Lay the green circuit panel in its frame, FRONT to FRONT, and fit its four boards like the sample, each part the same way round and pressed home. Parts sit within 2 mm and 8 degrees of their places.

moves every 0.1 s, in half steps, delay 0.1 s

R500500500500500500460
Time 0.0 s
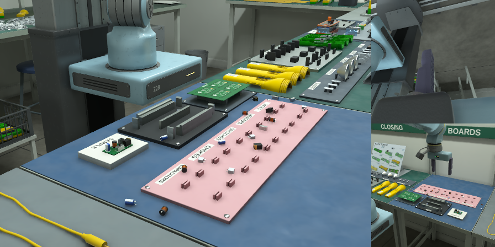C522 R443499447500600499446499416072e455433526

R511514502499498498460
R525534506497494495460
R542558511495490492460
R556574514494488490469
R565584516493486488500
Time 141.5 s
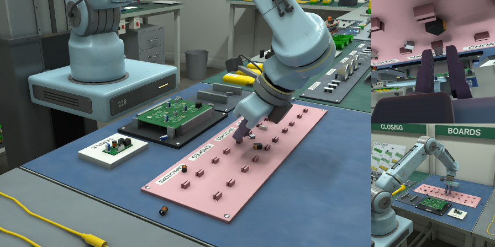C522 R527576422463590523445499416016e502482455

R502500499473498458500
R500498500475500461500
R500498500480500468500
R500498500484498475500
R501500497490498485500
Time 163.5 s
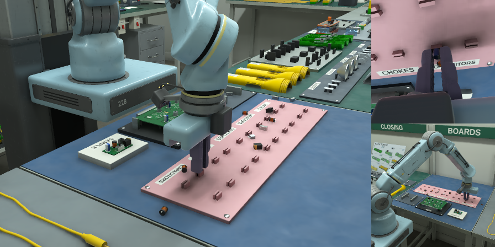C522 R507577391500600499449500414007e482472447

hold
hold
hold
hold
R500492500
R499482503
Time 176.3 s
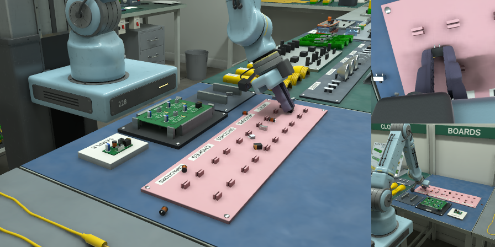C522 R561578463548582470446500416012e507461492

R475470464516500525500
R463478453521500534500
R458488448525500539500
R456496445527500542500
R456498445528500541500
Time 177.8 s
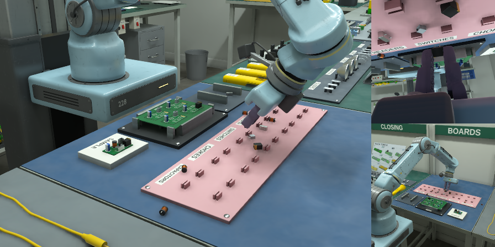C522 R530571423451582529447499415012e510486461

R464504459523500533500
R469508465518502529500
R478518476513502520500
R486522485509500514500
R494514494
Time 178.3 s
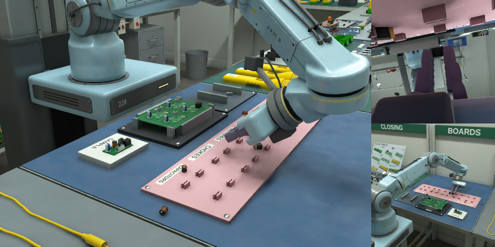C522 R521573412432559543446499416012e512509450

hold
hold
hold
R502504499
R502506499
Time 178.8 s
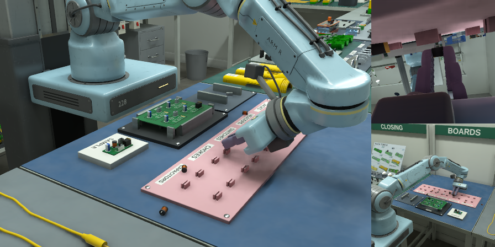C522 R520575411430557543447499415012e512512449

R500506500
hold
R500504500
R500504500
R500504500
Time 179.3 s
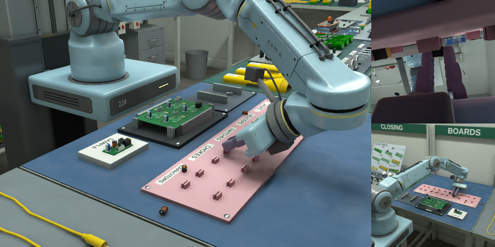C522 R520576411430557543447499415012e512514449

hold
hold
hold
R501500502500500500510
R501500502500500500507
hold
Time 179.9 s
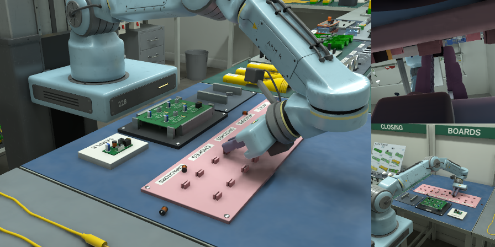C522 R520576411430557543447499415015e512514449

hold
hold
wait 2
R500496500495500492500
R498496501488500481500
R498494501483500473500
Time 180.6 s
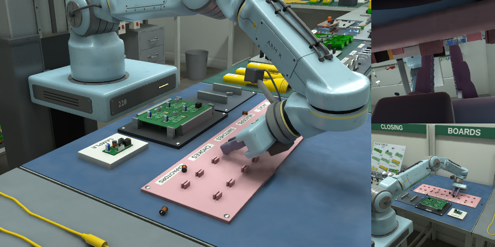C522 R520576411431559543447499415019e512512449

R501500502480500468500
R503500501478502465500
R502500499476502463500
R499500498473500461500
R500500500472500459500
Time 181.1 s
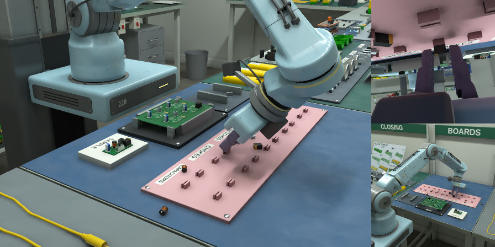C522 R521576412453583530446500416020e505490452

R503500501471500457500
R502500499472500459500
R499498498474498462500
R499500498480498468500
R499500498484500475500
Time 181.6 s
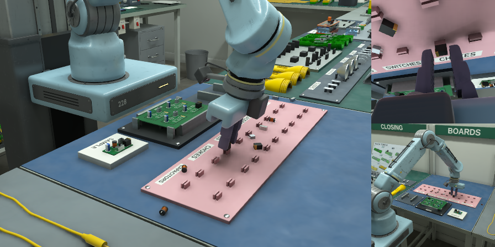C522 R521576412488599508446500416019e493470458

R502500499490500485500
hold
hold
hold
R499504498497502499500
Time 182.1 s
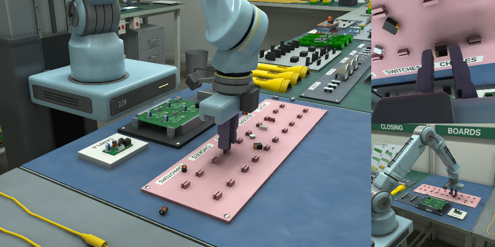C522 R521576412500600500446500416019e489466458

R498508497
hold
R499502498
R500500500500500500480
hold
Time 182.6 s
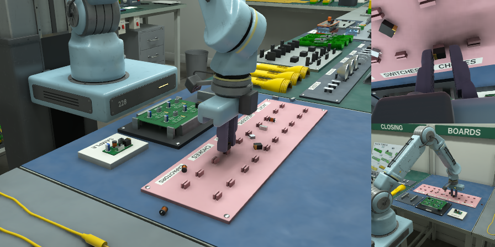C522 R520577411501600499445499416019e489466458

hold
hold
hold
hold
hold
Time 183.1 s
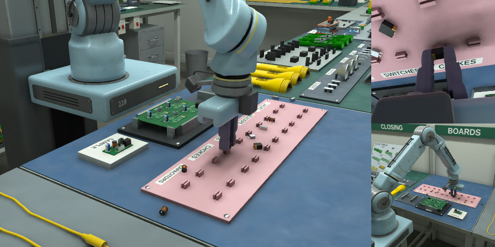C522 R520577411501600499445499416012e489466458

hold
R500492500
R498482504
R487472517
R475468535
R461472558
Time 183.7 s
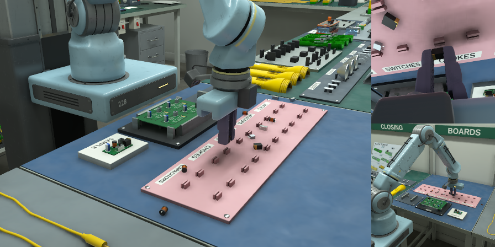C522 R519574413501600499445499416012e487463460

R450482574
R444490583501498502500
R444494583
R452498570502498499500
R463504557
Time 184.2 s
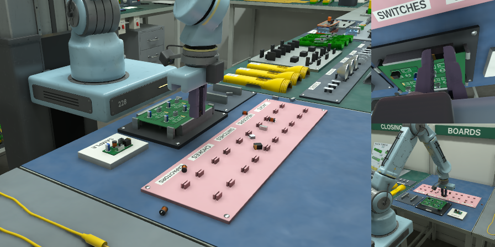C522 R506569432500600499446499416012e479451471

R472514539
R485520521
R493514507
hold
R502500499
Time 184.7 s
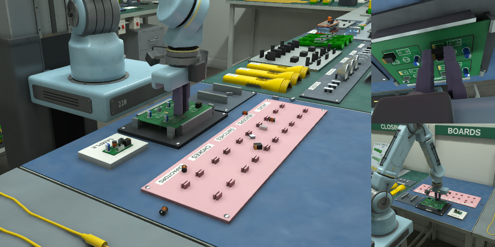C522 R499572441501600500446500416012e477449473

hold
R500500500
hold
R500502500498500501500
R500504500
R500506500
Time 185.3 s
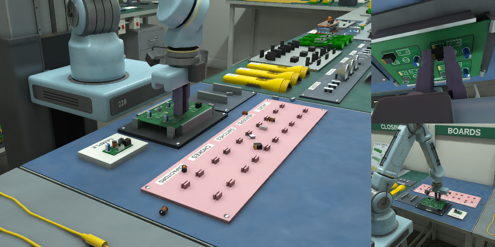C522 R499572441501600499446500416012e477449473

hold
R500506500
R500508500
R500508500
R500506500
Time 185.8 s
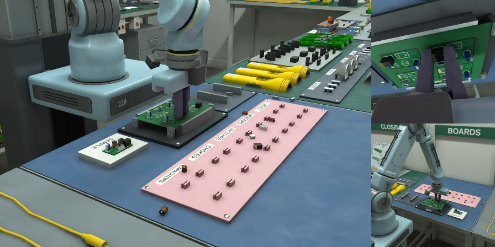C522 R499574441501600499446499416012e478450472

hold
hold
R500504500
R501500502500500500510
R501500502500500500505
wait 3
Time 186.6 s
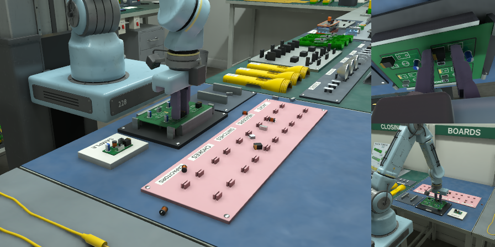C522 R500574441500600499446499416017e478450472

hold
R500488500
R504478500500502500500
R523474492500514500500
R546478483500528500500
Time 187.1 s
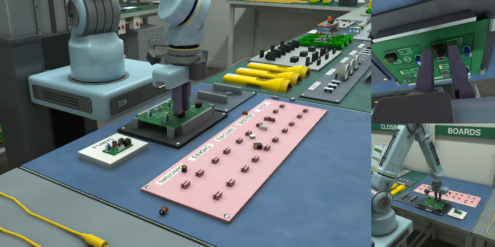C522 R500571441501600499445499417018e477449474

R571492470500544500500e552520512
R587504462500556500500
R596514458502560499500
R589516461502558499500
R580518461500552500500
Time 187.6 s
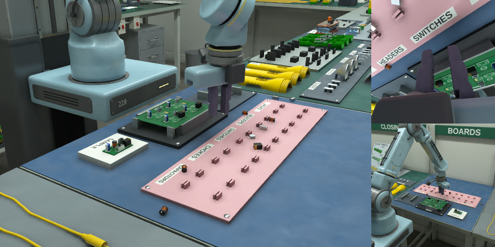C522 R521570432501600499413500450018e491455476

R565520471500540500500
R545522481500528500500
R527524487500518500500
R513516494
hold
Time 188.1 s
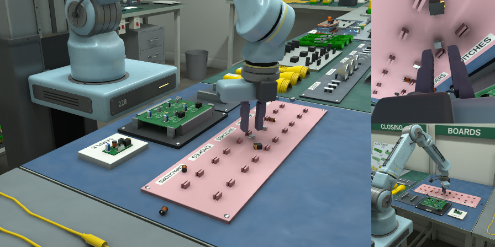C522 R535576426500600500403500478018e504466475

hold
R497506499499496498500
R497514499499492498500
R497516499
R498514501
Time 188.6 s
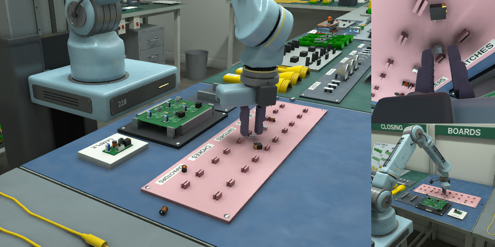C522 R535578426501600499403501474018e504467473

R498508501
hold
hold
R500500500500500500492
hold
hold
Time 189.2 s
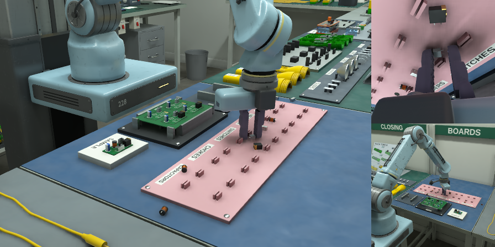C522 R534579426501600499403501474017e504468473

hold
hold
R500500500500500500497
hold
hold
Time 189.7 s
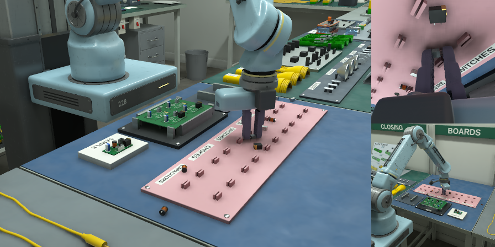C522 R534579426501600499403501474012e504468473

R500492500
R499482498500498500500
R493474485500482500500
R485474472500462500500
R475480457500446500500
R470490448500432500500
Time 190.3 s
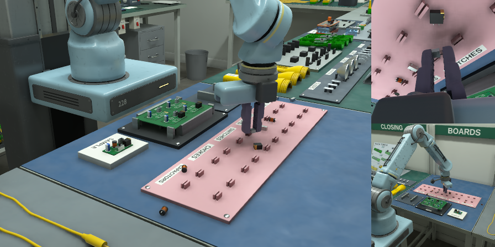C522 R533575423501600499408501461012e501465471

R468496442500426500500
R466500443500424500500
R466502443500424500500
R467502440500424500500
R468504442500424500500
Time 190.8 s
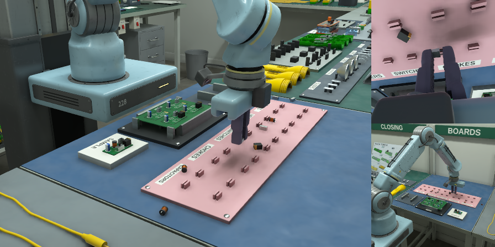C522 R524573408501600500453500412012e489467457

R469506447499428498500
R473510453499438498500
R477512460500448500500
R487522475500464500500
R491526486500482500500
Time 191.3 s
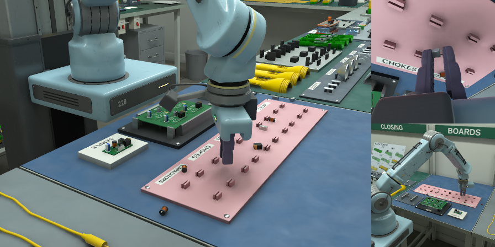C522 R517575394501600500513500401012e479473445

R497518495500494500500
R499508498500498500506
hold
hold
hold
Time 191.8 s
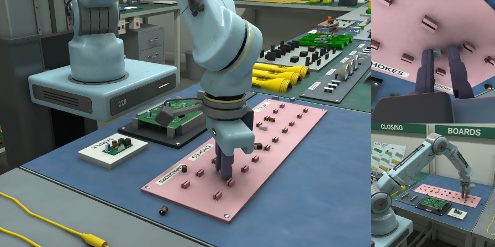C522 R516579392501600500522500402018e478475443

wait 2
R501492502500512496500
R501484502501528490500
R500486500501546483500
R502494499499564477500
R503500498495572473500
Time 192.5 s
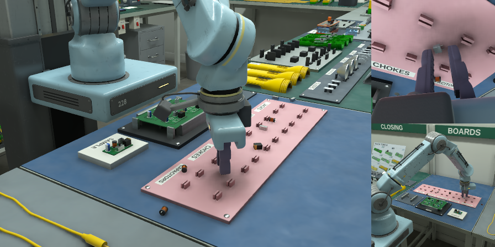C522 R516577393508600499502499400018e476473443

R503498498492576472500
R503498498488578474500
R503498498484578475500
R504498500481576477500
R503498498478574481500
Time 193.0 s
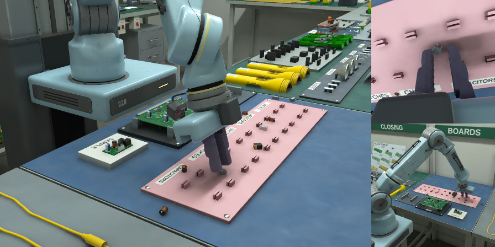C522 R517577392526594478437500423018e474467448

R505498497479568485500
R503500498479560490497
R502504499482548495500
R503508501489534498500
R502506499494516499500
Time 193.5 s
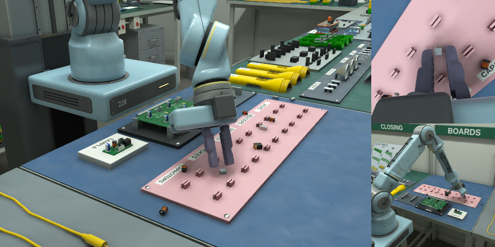C522 R518576392517584448404501471015e490466459

R502502499497504499500
hold
hold
R500500500
hold
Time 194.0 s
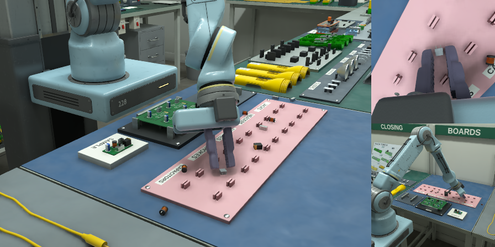C522 R518577392513582445402501478015e494467462

hold
hold
R500504500
R499508498501500502500
hold
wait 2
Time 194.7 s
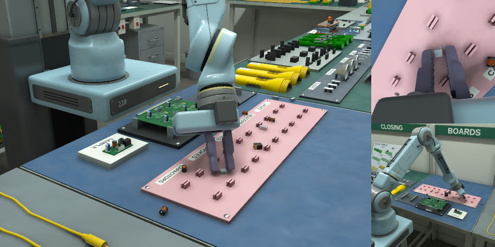C522 R518578391513583445402501478015e495468461

R500500500500500500485
hold
hold
hold
hold
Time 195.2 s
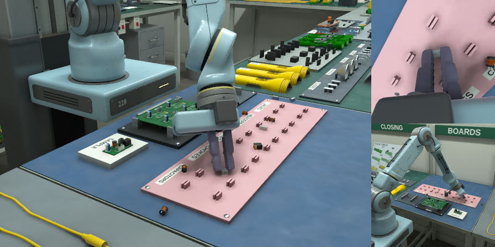C522 R518578391513583445402501478009e495468461

hold
hold
hold
R500492500
R501482502503500501500
R504474510514494503500
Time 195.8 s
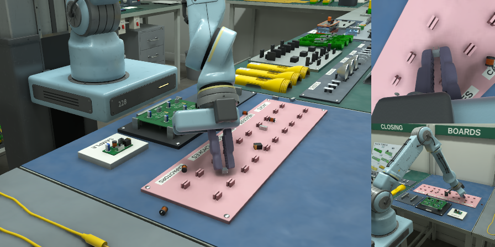C522 R518577392513583445402501478008e495468462

R506474517526486507500
R509480525537480510500
R512488530544478513500e499500498
R511494533547476518500e494508483
R509498532549474521500e498520475
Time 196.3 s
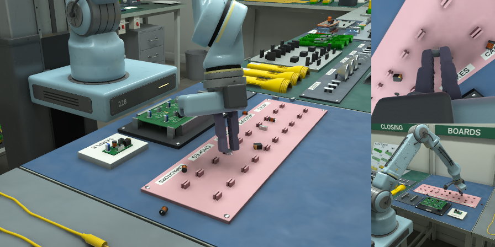C522 R520572398511596474407500463008e496465466

R510500534548474524500e509532473
R514498536549472526500e518540472
R514500536546474528500
R512502535545474530500
R511502536545474533500
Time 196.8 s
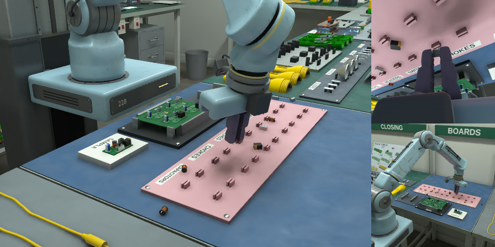C522 R523571407487598517419499441008e499474459

R511500536543474534500
R512500537540474536500
R514502536536476539500
R514504536536476539500
R510506531531478535500
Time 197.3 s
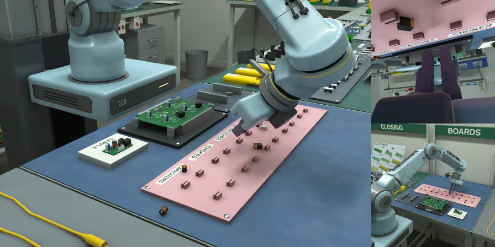C522 R526572416449576541436499423008e509493454

R509508525524482530500
R507516519516488521500
R503520512509492514500
R500512504
hold
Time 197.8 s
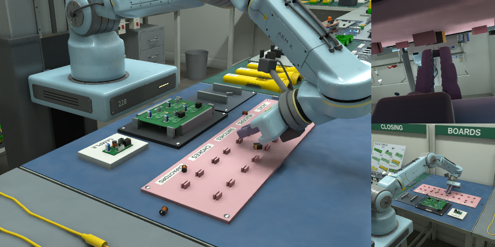C522 R527575422430556544447499415008e516509454

R500500500
hold
R500502500
R500504500
R500506500502500499500
R498504501
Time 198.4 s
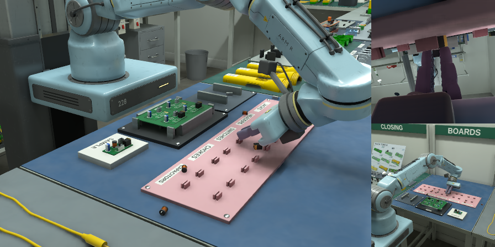C522 R528576422430557544447499415008e516510454

R497504499
R499504498
R500506500
hold
hold
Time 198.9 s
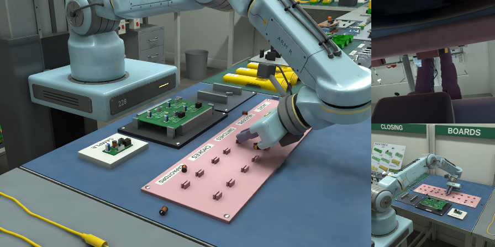C522 R527577422430557544447500415008e516511454

hold
R500500500500500500510
R501500502500500500507
hold
hold
hold
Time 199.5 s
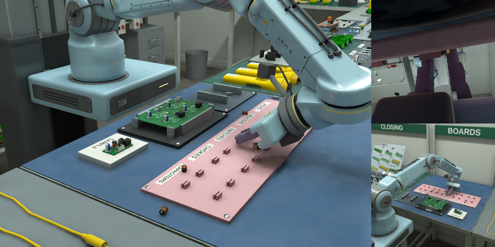C522 R527577422430557544447500415015e516511454

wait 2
R500496500495500492500
R500494500488500481500
R498494501483500473500
R500500500478500469500
R501500502476502466500
